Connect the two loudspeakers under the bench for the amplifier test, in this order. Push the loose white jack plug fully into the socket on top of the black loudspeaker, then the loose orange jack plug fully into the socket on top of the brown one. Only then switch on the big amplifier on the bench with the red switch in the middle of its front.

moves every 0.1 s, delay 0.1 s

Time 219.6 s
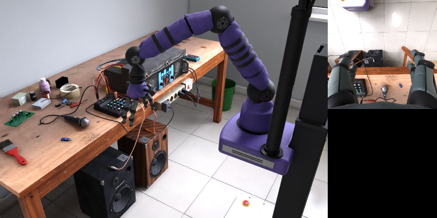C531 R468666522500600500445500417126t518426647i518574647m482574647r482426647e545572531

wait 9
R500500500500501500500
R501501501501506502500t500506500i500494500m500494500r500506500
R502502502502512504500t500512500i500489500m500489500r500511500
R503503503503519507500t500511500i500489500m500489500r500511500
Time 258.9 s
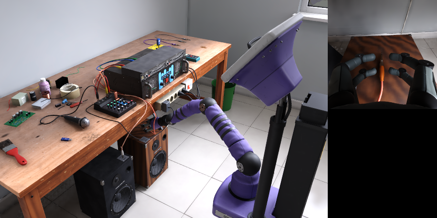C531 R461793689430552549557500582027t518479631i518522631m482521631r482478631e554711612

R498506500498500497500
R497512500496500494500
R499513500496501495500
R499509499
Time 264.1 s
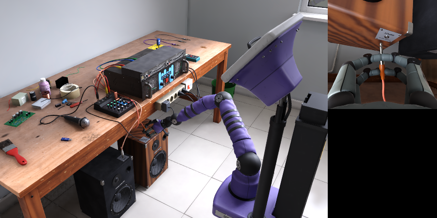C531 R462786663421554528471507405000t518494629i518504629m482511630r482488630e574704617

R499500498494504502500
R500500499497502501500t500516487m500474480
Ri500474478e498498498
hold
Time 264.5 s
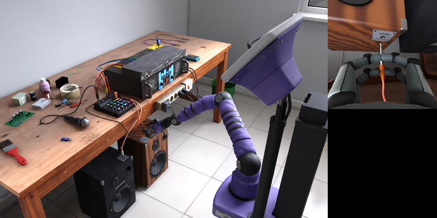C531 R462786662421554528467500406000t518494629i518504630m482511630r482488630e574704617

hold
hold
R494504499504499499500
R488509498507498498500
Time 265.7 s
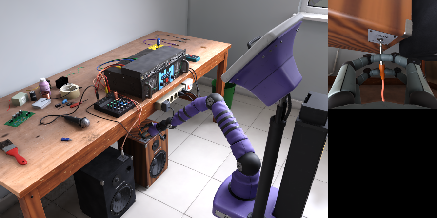C531 R455791662422554531471513405000t518494629i518504630m482511630r482488630e562704613

R501501501
R502503501
R502504501
R502503501
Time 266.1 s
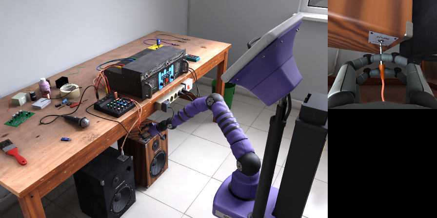C531 R456792662422554531471513405000t518494629i518504630m482511630r482488630e562705613

R503502501
R503502501
R502502501t501515488i500476480m500476482r500525481
R502502501500500501500t501512492i500481486m500480487r500520487
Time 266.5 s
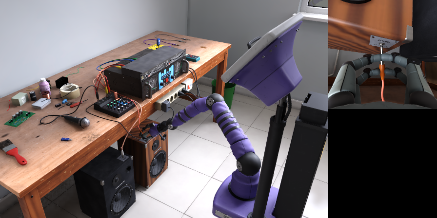C531 R457793662422554531471512405000t518494629i518504630m482511630r482488630e563705614

R501502500501500503500t501513491i500479484m500479486r500522485
R499502499502499505500t500515488i500476480m500475482r500525481
R499502498502498507500t500518486i500473476m500472478r500528477
R500500497502498509500t500520484i500470473m500470474r500531474
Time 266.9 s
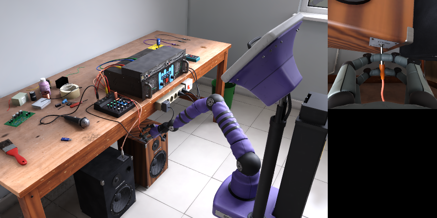C531 R457793662418548531471512405000t519494629i518504629m482512630r482488630e564707616

R499500497502499508500t500522482i500468469m500467470r500533470
R498501497502499506500t500522480i500467467m500466468r500534468
R498501498500499506500
R499501499498500507500m500466467
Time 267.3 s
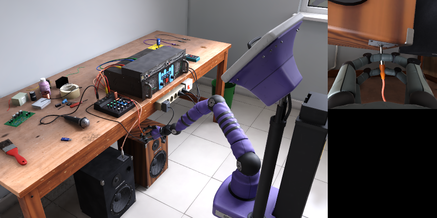C531 R457793662414539531471512405000t519494629i518503629m482511631r482488630e566710618

R502501501496500510500
R503501502495500513500t499523481
R504502503495501514500
R504501502496501512500
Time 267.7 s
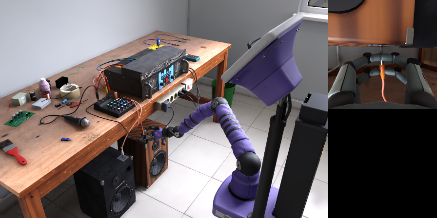C531 R459793662409527530469501405000t519494629i518503629m482512631r482488630e572718623

R502501502498500507500
Rt499522480
hold
hold
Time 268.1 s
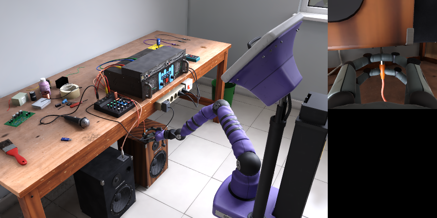C531 R460793663407522530469497405000t518494629i518503629m482511630r482488631e574721625

hold
Rt501521482i500469470m500468470r500533470
Rt501512490i500482484m500478483r500522483
Rt501495499i500503498m500497496r500504496
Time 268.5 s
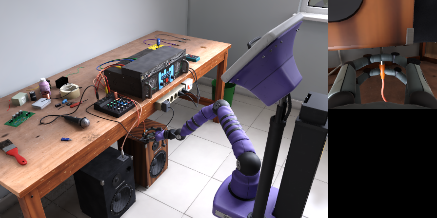C531 R460793663407522530469497405000t518494629i518503629m482511631r482488631e574721625

Rt500486502i500516501m500508500r500493500
Rt500487503m500509500r500491500
Rt500491502m500509501r500490501
Rm500504501r500496501
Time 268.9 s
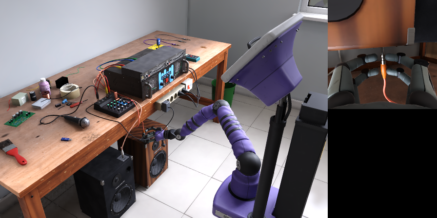C531 R460793663407522530469497405021t518481631i518517630m482519630r482481630e574721625

Rm500501500
Rm500499500r500501500
hold
hold
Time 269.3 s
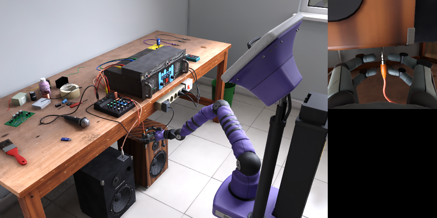C531 R460793663407522530469497405023t518480631i518519630m482520631r482480631e574721625

hold
R498497500502500504500
R496495500505500507500
R497496500505500507500
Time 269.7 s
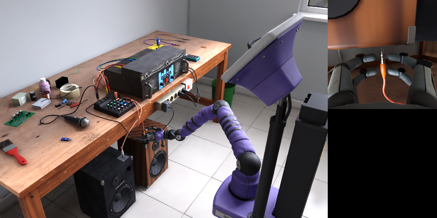C531 R459792663406516531469499405023t518480631i518519630m482520630r482480631e574723626

R497496499504499507500
R498497500503499505500
R499498500502500503500
hold
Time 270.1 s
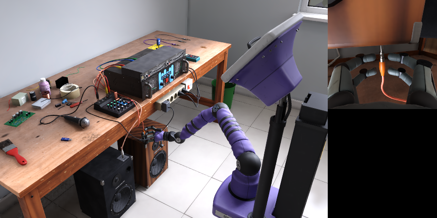C531 R458790663405507530470501405023t518480631i518519630m482520630r482480631e574727627

hold
R500499500
hold
hold
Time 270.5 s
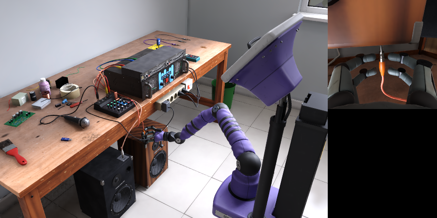C531 R458790663405507530470501405023t518480631i518519630m482520630r482480631e574727627

hold
Rt500505500i500495500m500495500r500505500
hold
Rt500505500i500495500m500495500r500505500
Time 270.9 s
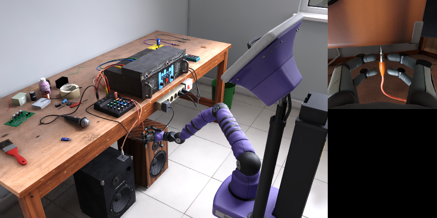C531 R458790663405507530470501405017t518484631i518516630m482517631r482483631e574727627

Rt500503500i500495500m500495500r500505500
Rt500503500i500495500m500495500r500505500
Rt500503500i500495500m500495500r500505500
Rt500504500i500495500m500500499r500501500
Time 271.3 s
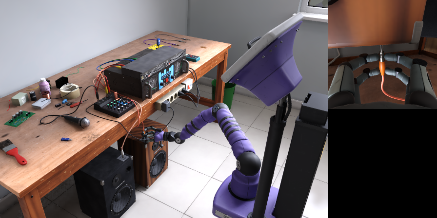C531 R458790663405507530470501405008t518487631i518511631m482512631r482487631e574727627

Rt500500499i500499499m500499499r500502499
Rt500509493i500485490m500484490r500516489
Rt500517486i500474478m500472479r500528478
Ri500474479
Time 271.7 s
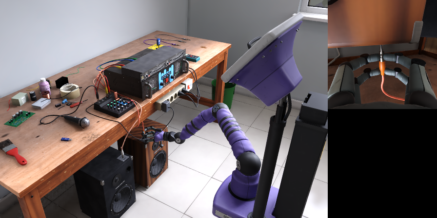C531 R458790663405507530470501405003t518490629i518509629m482510629r482489629e574727627

Rt501515489i500475481m500475481r500526481
Rt501517487i500473477m500472478r500528478
Rt501520485i500470473m500469474r500531474
Rt500517487i500473477m500472478r500528478
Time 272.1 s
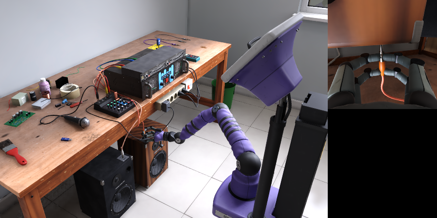C531 R458790663405507531469501405003t519490629i518509629m482510629r482490629e574727627

Rt499519485i500470473m500470474r500531474
Rt498522482i500468469m500468470r500533470
R501502500500500500500i500468470
R502505500499500502500t501522483
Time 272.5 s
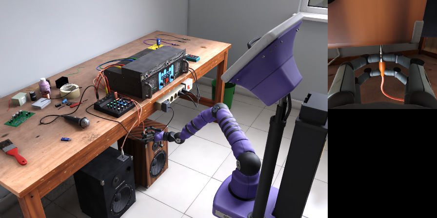C531 R458790663405506530470501405003t516489629i518508629m482510629r482490629e574728627

R502508501499500503500m500467471r500533471
R502510501
R501509500
R500511499
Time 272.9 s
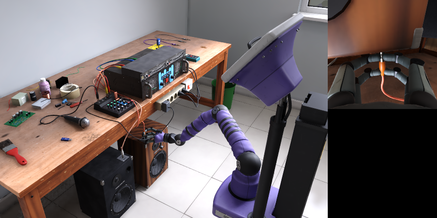C531 R458792663405503531469500405002t519491629i518509629m482510630r482490630e574731628

R500513499
R500514499
R500514499
R500514499
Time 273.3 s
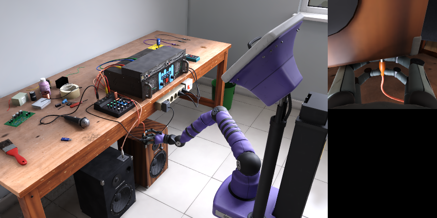C531 R458795663405503531469500405002t519491629i518509629m482510630r482490630e573733628

R500515499t500520482m500467469r500533469
hold
R500513499
R501509499
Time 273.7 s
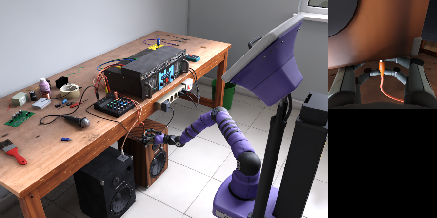C531 R458795663405502531469500405003t520490629i518509629m482509629r482490629e573734628

R501504499t498522483
R501500499
R501498499
hold
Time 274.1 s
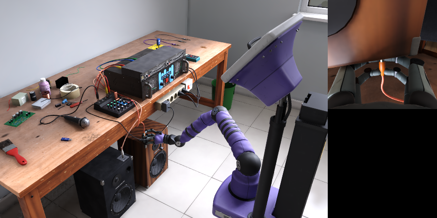C531 R458795663405504531469499405003t517489629i518508629m482510629r482490629e573733628

hold
hold
Rt501512492i500481487m500480487r500520487
Rt501500500i500499500m500499500r500501500
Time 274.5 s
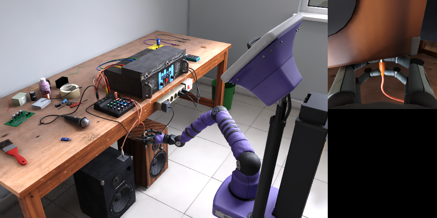C531 R458795663405504530469499405003t516489630i518508629m482510630r482490630e574733628

Rt500499500i500500501m500500501r500500501
Rt500498501i500501500m500501500r500499500
Rt499498501i500501499m500501499r500499499
Rt500497500i500502499m500502499r500499499
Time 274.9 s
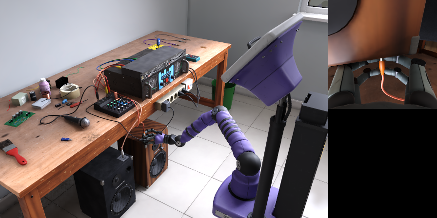C531 R458794663405504530469499405008t517487630i518511630m482512631r482488631e574732628

Rt500491501i500509499m500509499r500491499
Rt501489501i500513500m500511500r500489500
Rt501492501i500510501m500508501r500492501
Rt501497499i500504501r500497501
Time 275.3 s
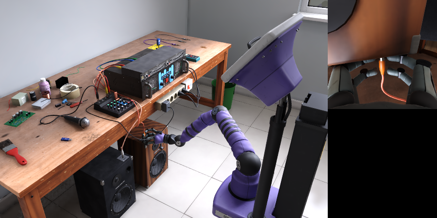C531 R458794663405504530470499405028t517477632i518521630m482521630r482479630e574732628

Rt501501499
Rt501502499
R503499499500500499500
R509498497499500498500
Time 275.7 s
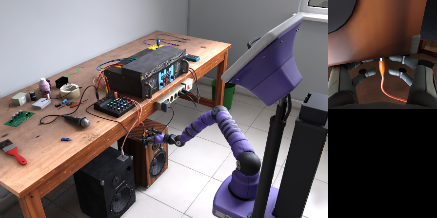C531 R458794663405505530470500405028t518478630i518522630m482522631r482478631e574732628

R515497496499500497500
R520496495499500495500
R526495493498500494500
R534492492498500494500
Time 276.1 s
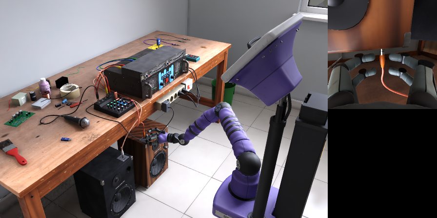C531 R467793660405512531469499405027t519478630i518521630m482522631r482478631e580723627

R541491491498500493500
R545490491498500492500
R547490492497499492500
R547490493497499493500
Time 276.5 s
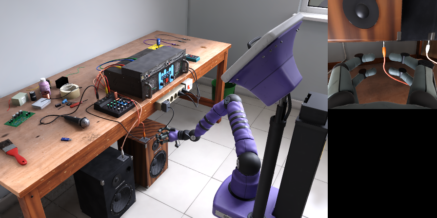C531 R487789656407523530469500405027t519478630i518521630m482522631r482478631e593708622

R544490493498500493500
R539491493498500494500
R531493495498499495500
R520495497499499497500
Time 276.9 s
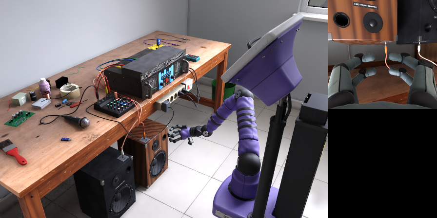C531 R504786654410533529469499405027t519478630i518521630m482522631r482478631e603697615

R510497498500500498500
hold
R501500500
hold
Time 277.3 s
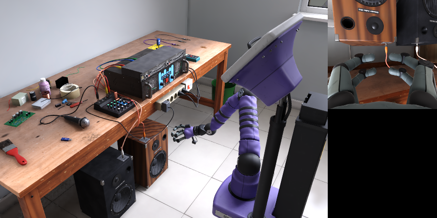C531 R507785653411534529469500405027t519478630i518521630m482522631r482478631e605695614

hold
Rt500504502i500499503m500499502r500501502
Rt500518508i500501512m500497511r500502511
Rt500536510i500491520m500492520r500506520
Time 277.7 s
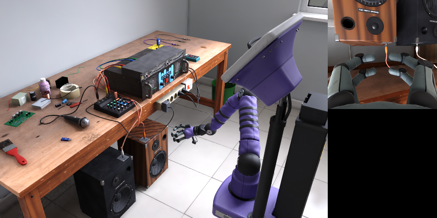C531 R507785653411534529469500405022t519484634i518522635m482521634r482478634e605695614

Rt500548503i500488520m500489520r500512520
Rt500544493i500487513m500490513r500510513
Rm500491505r500510504
Rt500524484
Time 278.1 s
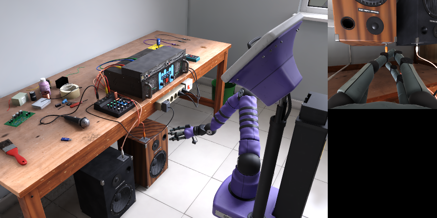C531 R507785653411534529469500405000t519522645i518531658m482514656r482486655e605695614

Rt499513490i500487499m500495499r500504499
Rt495506494i500472490m500494492r500511490
Rt489492499i500474475m500495476r500505477
Rt485479502i500481458m500502460r500498461
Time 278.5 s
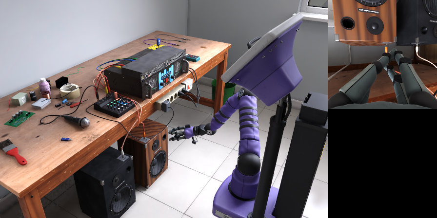C531 R507785653411534529469500405000t515520644i518526654m482507648r482495647e605695614

Rt487479503i500486457m500503463r500495465
Rt495488501m500503474
Rt496494500i500504491m500500488r500496490
Ri500502497m500503495r500497495
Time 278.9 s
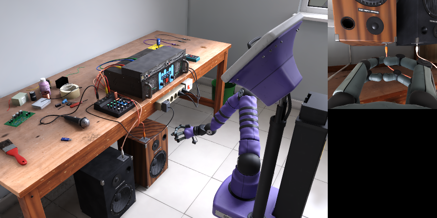C531 R507785653411534529469500405000t502501646i518512612m482509610r482490612e605695614

Ri500501497
R507495500504500499500i500499497
R521487499511500497500m500501500
R531481498515501496500t500500501
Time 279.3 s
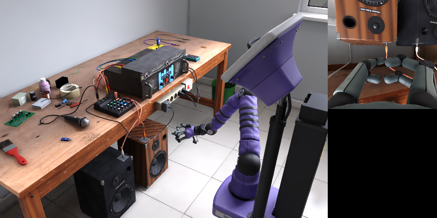C531 R511783653411534531469508405000t500498646i518512609m482511608r482489609e606691611

R532479498516501495500
R528477499517500495500t500502501i500499499
R523474499517500495500
R518471500516499494500t500501500
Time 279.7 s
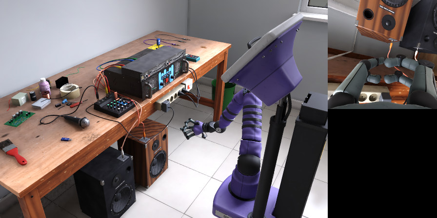C531 R524772653414531541470534411000t500500647i518511609m482511608r482489609e608680600

R513468501516498493500
R509467502516498493500
R506465502516498493500e496479468
R505464502515497493500
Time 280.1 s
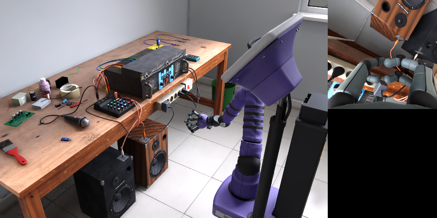C531 R528758653416530546478557421000t500500647i518511608m482511608r482489609e606670586

R504464502515497493500
R502464501516498492500
R501463500516498492500
R501463500515497493500
